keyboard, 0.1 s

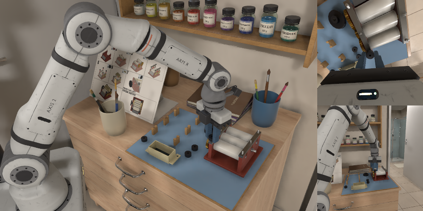R 136 605 683, 1 100 0, 55 0 -84, 23. Camera 722, -4 57 82, 100 7 0

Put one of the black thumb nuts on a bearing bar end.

> z15
